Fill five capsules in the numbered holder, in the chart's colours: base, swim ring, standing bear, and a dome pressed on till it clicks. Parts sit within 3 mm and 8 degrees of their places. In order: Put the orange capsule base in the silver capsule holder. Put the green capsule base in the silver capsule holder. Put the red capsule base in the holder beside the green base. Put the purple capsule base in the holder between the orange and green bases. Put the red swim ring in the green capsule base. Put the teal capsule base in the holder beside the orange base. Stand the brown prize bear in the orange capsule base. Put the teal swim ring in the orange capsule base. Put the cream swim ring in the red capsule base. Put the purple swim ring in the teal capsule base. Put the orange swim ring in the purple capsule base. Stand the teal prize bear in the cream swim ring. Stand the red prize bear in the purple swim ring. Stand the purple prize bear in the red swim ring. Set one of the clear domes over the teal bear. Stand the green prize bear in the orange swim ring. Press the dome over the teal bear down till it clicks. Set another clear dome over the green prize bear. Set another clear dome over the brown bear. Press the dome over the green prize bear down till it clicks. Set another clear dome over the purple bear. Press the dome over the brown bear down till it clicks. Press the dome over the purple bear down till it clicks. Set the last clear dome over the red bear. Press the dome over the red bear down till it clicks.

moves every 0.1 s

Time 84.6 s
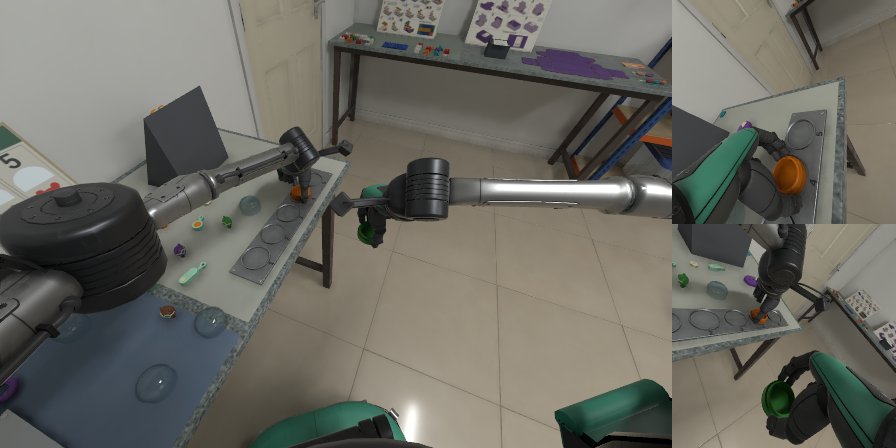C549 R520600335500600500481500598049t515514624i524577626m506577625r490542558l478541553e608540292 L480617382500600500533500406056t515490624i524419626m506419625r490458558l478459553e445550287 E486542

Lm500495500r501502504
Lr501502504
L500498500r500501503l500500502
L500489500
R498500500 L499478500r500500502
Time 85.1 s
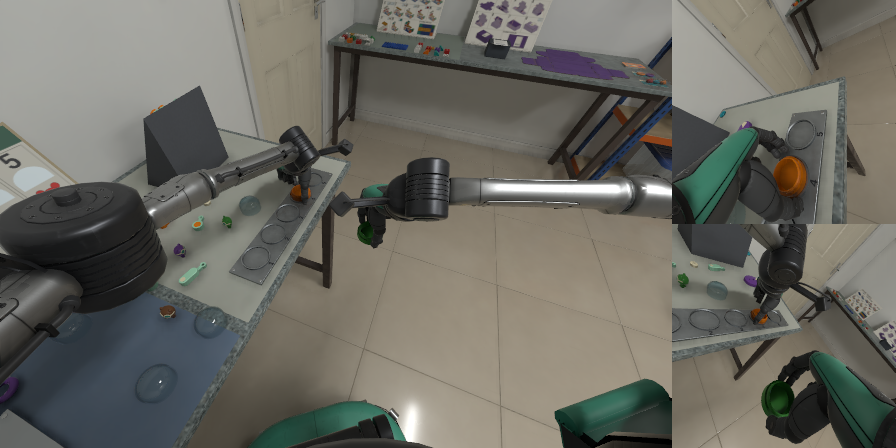C549 R520600335500600500481500598049t515514625i524577626m506577625r490542558l478541553e608540291 L480616382500600500533500406064t515493624i524414626m506414625r490461563l478460556e445550287 E486542

R490499502500499500500 L494464498l500500502
R479499505500497500500 L486456495499501500500
R464499508500496500500 L472458491500505500500r500499502l501501503e454477497
R452500511500495500500 L458467488500509500500
R444500513500494500500 L449476484499510500500
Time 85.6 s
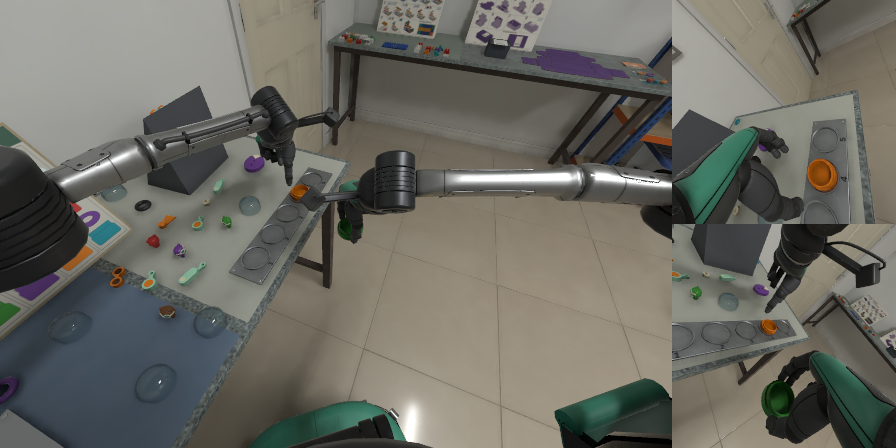C549 R507600338500600500476500597049t515514625i524577626m506577625r490542558l478541553e597541301 L470598379499600501527501404064t515493624i524414626m506414625r490460566l479460559e426540286 E486542

R443499514500493500500 L447479483499510499500
R444499514501493501500 L447481483499510500500
R444500514501493501500 L448480483500509500500e454491474
R445504513501493501500 L448481483500509500500e458490472
R448508513500494500500 L447481483500509500500e462491470
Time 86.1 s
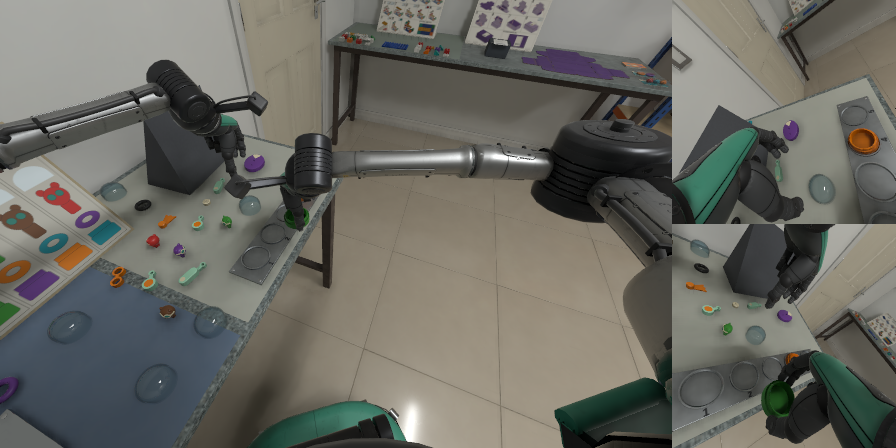C549 R481601344500600500465500594049t515514625i524577626m506577625r490542558l478541553e572544313 L447589372500600501512501401064t515493624i524414626m506414625r490460566l479461560e401536273 E486542

R459510510500495500500 L447482483499510500500
R471508507501497501500 L448480483499510500500
R486506504 L450481483499509500500
L452482484500508500500
R501500500 L462486487500507500500
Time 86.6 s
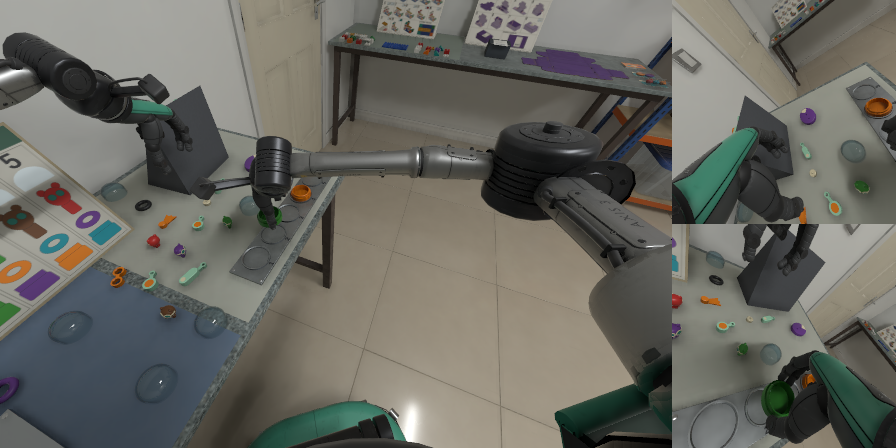C549 R465605348500600500460500591049t515514625i524577626m506577625r490542558l478541553e560546314 L418579363500600500495500400064t515493624i524414626m506414625r490460566l479461560e387534258 E486542

L472490491500505500500
L486494496
hold
L500500500
hold
R500501500
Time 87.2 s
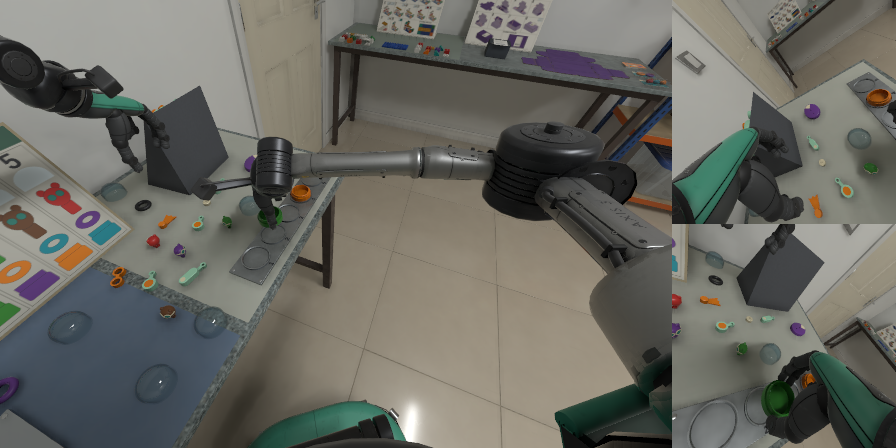C549 R465605348500600500460500592049t515514625i524577626m506577625r490542558l478541553e560546314 L410576360500600500490500400064t515493624i524414626m506414625r490460566l479461560e384534254 E486542

R500507499
R499514499499500500500
R499520499498500501500
R499522500498500501500
R500520499
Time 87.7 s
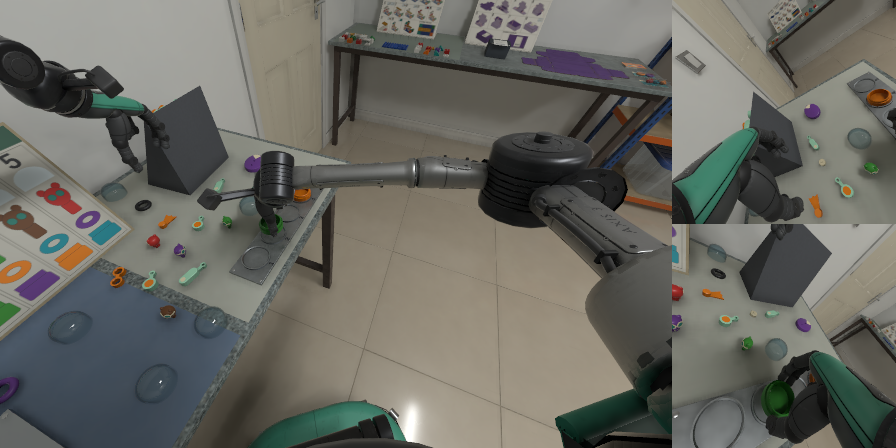C549 R465612348499600498460501591049t515514625i524577626m506577625r490542558l478541553e560549314 L410576360500600500490500400064t515493624i524414626m506414625r490460566l479461560e384534254 E486542

R500514499
R500510499
R500509500
R500506500
hold
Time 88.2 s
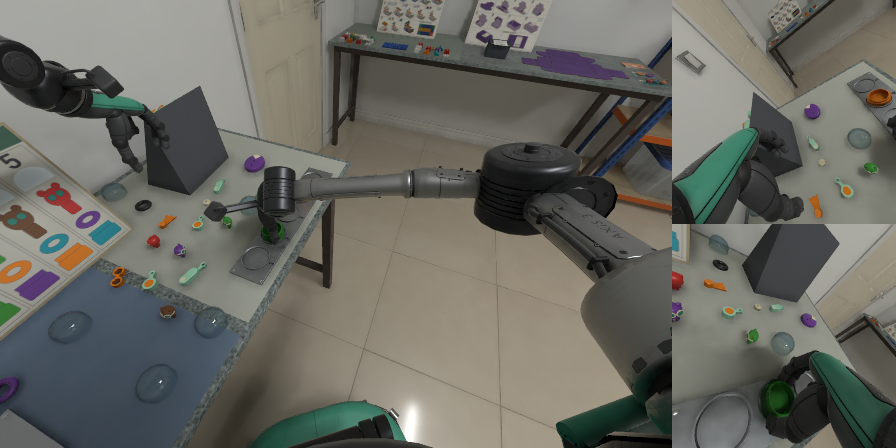C549 R465617348499600498460501591049t515513625i524577626m506577625r490542558l478541553e559552313 L410576360500600500490500400064t515493624i524414626m506414625r490460566l479461560e384534255 E486542

hold
Rt500503500i500498500m500498500
Rt500499500i500499500m500499500
Ri500501500m500501500
Rt500499500i500502500m500502500
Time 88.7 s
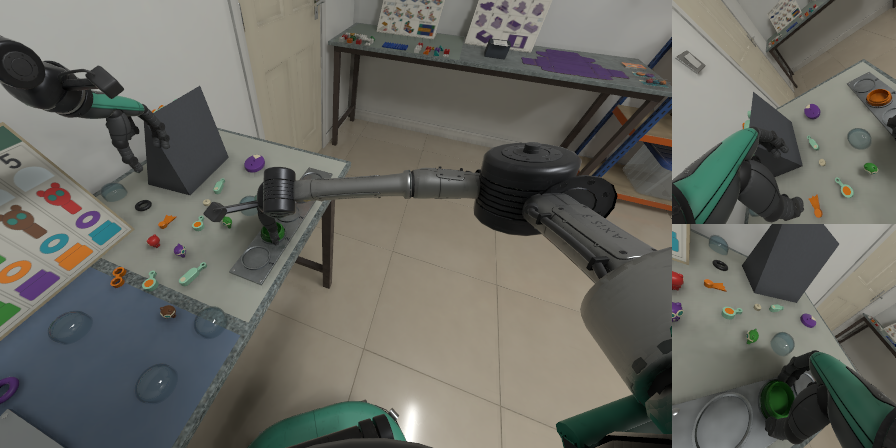C549 R465618348499600498460501592051t515511625i524577626m506577624r490542558l478541553e559552313 L410576360500600500490500400064t515493624i524414626m506414625r490460566l479461560e384534255 E486542

Rt500498500i500503500m500503500
Rt500497500i500504500m500504500
Rt500494500i500508500m500510501r500500502l500500502
Rt500497500m500511501
Rm500507501r500497504l501498503
R500499500m500501500r500497504l501498503
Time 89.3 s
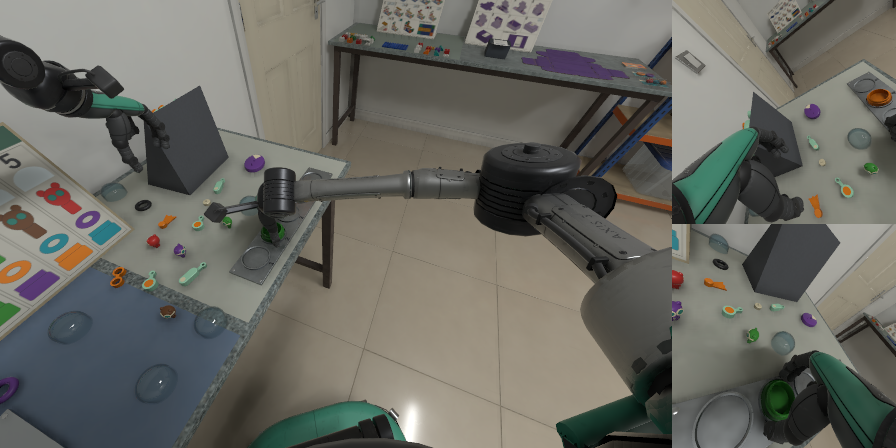C549 R465618348499600498460501591065t515507625i524586626m506588625r490541560l478540555e559552313 L410576360500600500490500400064t515493624i524414626m506414625r490460566l479461560e384534254 E486542

R500494500r500498504l501499504
R500485500m500498500
R498473502l500500502
R494462506500499500500r500501501
R485462515500497500500r500501501
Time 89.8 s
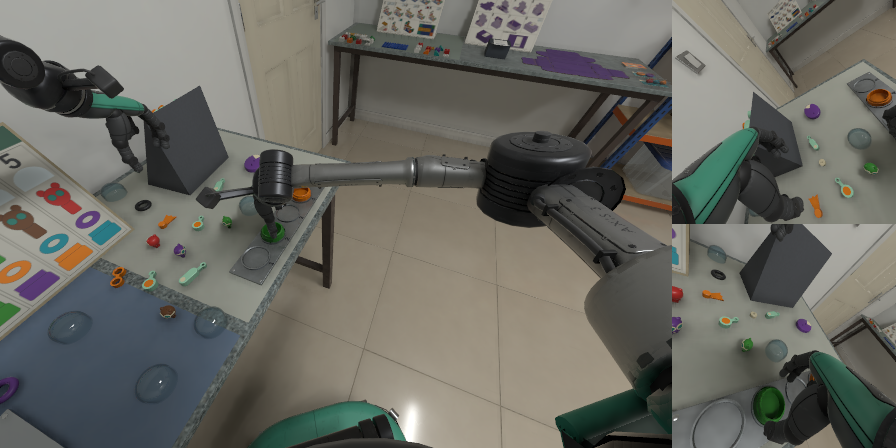C549 R464608349499600498459501591064t515507625i524586626m506586625r490539564l478539559e559548314 L410576360500600500490500400064t515493624i524414626m506414625r490460566l479461560e384534254 E486542

R474474525501494500500r500501501
R470488528501493499500r500500501
R475496523502495499500r500500501
R484499515502497500500
hold
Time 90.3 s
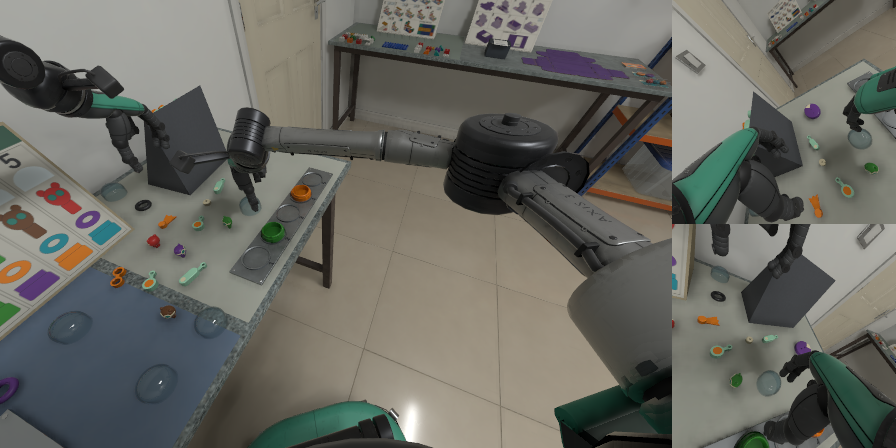C549 R452601360500600500452500587064t515507625i524586626m506586625r490540566l478539559e547544314 L410576360500600500490500400064t515493624i524414626m506414625r490460566l479461560e385534254 E486542

hold
R501500500500500500500
R500500500
hold
B500501502
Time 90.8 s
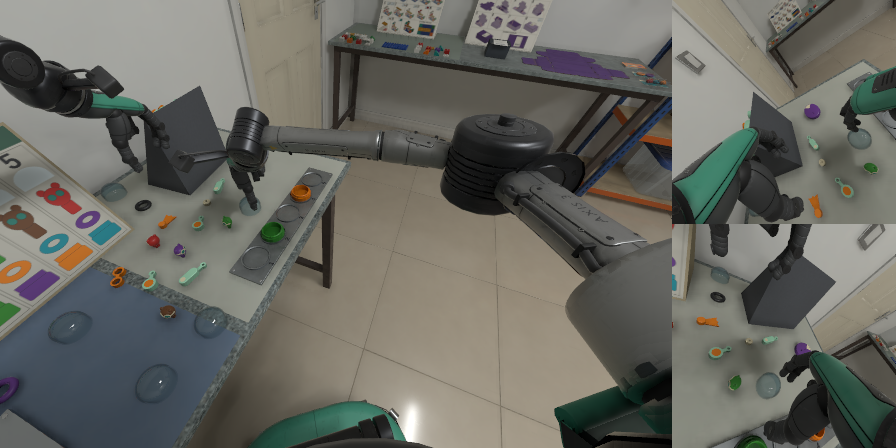C549 R452601360500600500451500587064t515507625i524586626m506586625r490540566l478539559e546544314 L410576360500600500490500400064t515493624i524414626m506414625r490460566l479461560e384534254 E486542

B499502509
B497505519
B495508531
B494511541
B493512550
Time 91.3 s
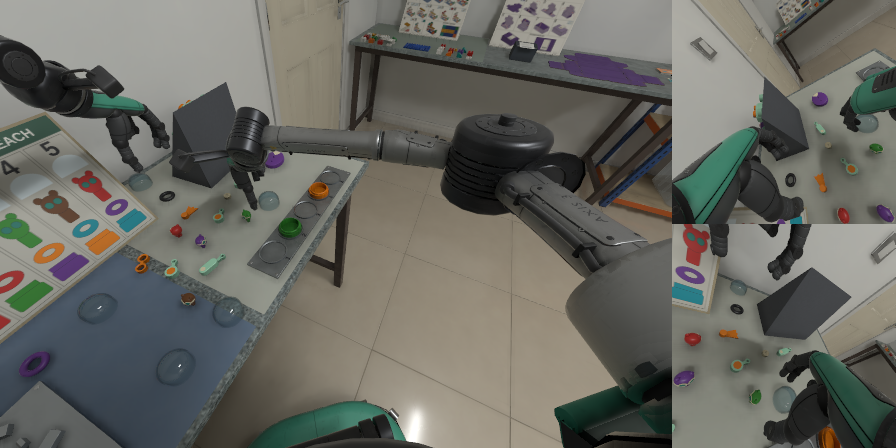C549 R452601360500600500451500587064t515507625i524586626m506586625r490540566l478539559e546544314 L410576360500600500490500400064t515493624i524414626m506414625r490460566l479461560e384534254 E486542

B491514558
B490516566
B489518573
B488519578
B487520582
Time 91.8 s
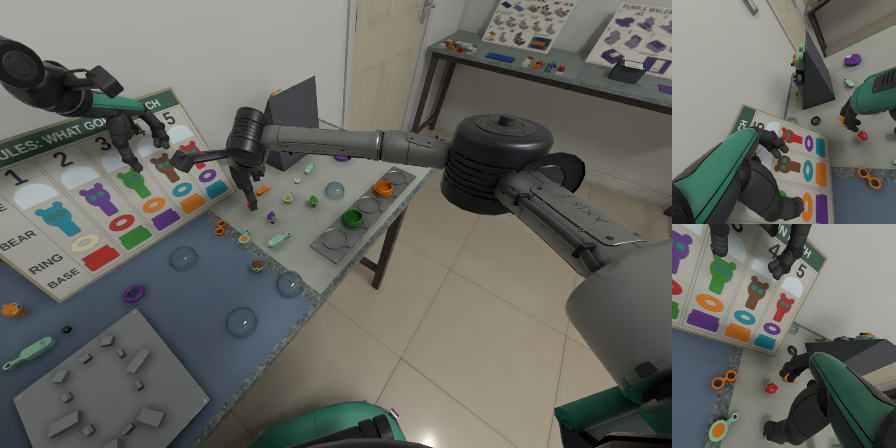C549 R452601360500600500451500587064t515507625i524586626m506586625r490540566l478539559e546544314 L410576360500600500490500400064t515493624i524414626m506414625r490460566l479461560e384534254 E486542

B486520584
B486520586
B486521586
B487521584
B487520581
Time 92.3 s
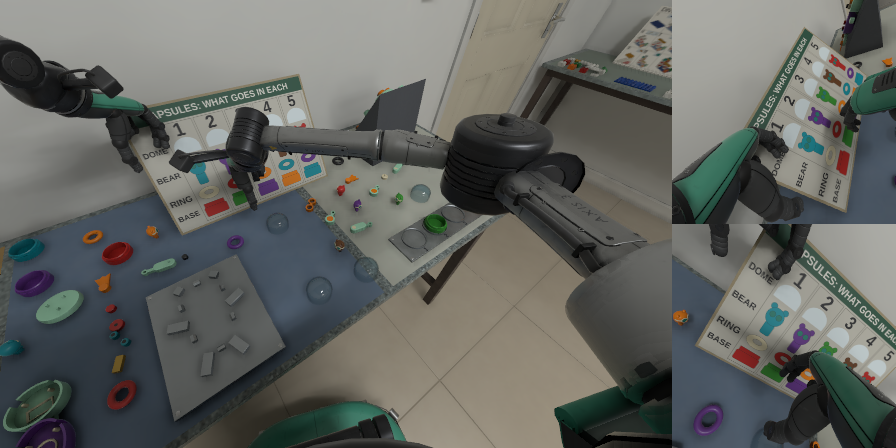C549 R452601360500600500451500587064t515507625i524586626m506586625r490540566l478539559e546544315 L410576360500600500490500400064t515493624i524414626m506414625r490460566l479461560e384534254 E486542

B488518577
B489517572
B490515564
B492514557
B493512548
